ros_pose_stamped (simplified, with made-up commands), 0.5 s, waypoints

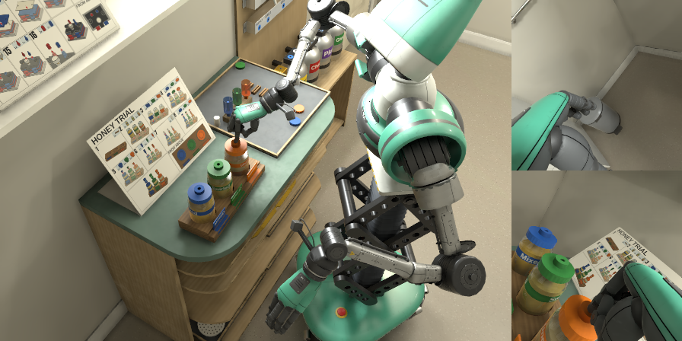R 461 -134 968, 39 17 -91, 88 23 42, 0, tips 21 44 81, 17 48 124, 7 43 74, -10 40 66, -23 38 59. L 347 455 970, 0 1 -100, -82 -57 -1, 96, tips 15 12 123, 21 -106 124, 4 -106 125, -12 -107 122, -28 -104 102. Base. Camera 447 1001 2083, -3 -67 -74, -100 5 -1
right_pose: {position: {x: 0.4614, y: -0.1341, z: 0.9684}, orientation: {x: 0.589, y: 0.778, z: 0.189, w: 0.104}}
right_gripper: {position: 0.0000}
right_thumb: {thumb_x: 0.0210, thumb_y: 0.0441, thumb_z: 0.0806}
right_index: {index_x: 0.0172, index_y: 0.0478, index_z: 0.1244}
right_middle: {middle_x: 0.0065, middle_y: 0.0434, middle_z: 0.0741}
right_ring: {ring_x: -0.0102, ring_y: 0.0398, ring_z: 0.0659}
right_little: {little_x: -0.0225, little_y: 0.0384, little_z: 0.0593}
left_pose: {position: {x: 0.3470, y: 0.4545, z: 0.9705}, orientation: {x: -0.886, y: 0.463, z: 0.004, w: 0.006}}
left_gripper: {position: 0.0960}
left_thumb: {thumb_x: 0.0151, thumb_y: 0.0120, thumb_z: 0.1231}
left_index: {index_x: 0.0211, index_y: -0.1057, index_z: 0.1242}
left_middle: {middle_x: 0.0040, middle_y: -0.1062, middle_z: 0.1253}
left_ring: {ring_x: -0.0125, ring_y: -0.1069, ring_z: 0.1215}
left_little: {little_x: -0.0281, little_y: -0.1044, little_z: 0.1022}
base: {forward: 0.0000, left: 0.0000, turn_left: 0.000}

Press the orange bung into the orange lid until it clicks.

right_pose: {position: {x: 0.4799, y: -0.1050, z: 0.9973}, orientation: {x: 0.583, y: 0.787, z: 0.178, w: 0.092}}
right_thumb: {thumb_x: 0.0216, thumb_y: 0.0450, thumb_z: 0.0807}
right_index: {index_x: 0.0165, index_y: 0.0486, index_z: 0.1244}
right_middle: {middle_x: 0.0066, middle_y: 0.0434, middle_z: 0.0740}
right_ring: {ring_x: -0.0103, ring_y: 0.0398, ring_z: 0.0658}
right_little: {little_x: -0.0223, little_y: 0.0387, little_z: 0.0598}
left_pose: {position: {x: 0.3503, y: 0.4544, z: 0.9697}, orientation: {x: -0.886, y: 0.463, z: 0.006, w: 0.005}}
base: {forward: 0.0004, left: 0.0002, turn_left: 0.001}
